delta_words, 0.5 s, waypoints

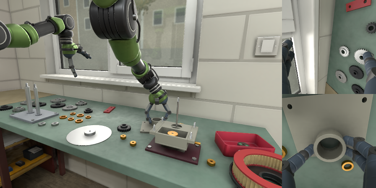R 85 282 714, 0 100 0, -100 0 8, 49, tips 0 -33 144, 12 33 147, -12 33 146. L -347 27 916, 28 72 63, -32 69 -65, 126, tips 0 75 145, 12 -74 147, -12 -74 147. Base. Camera 315, 0 21 98, 100 -2 0

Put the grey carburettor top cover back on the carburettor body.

R up 34 tipaway 0 close 15t500532488i500474493m500473492 L right 0 B500500500
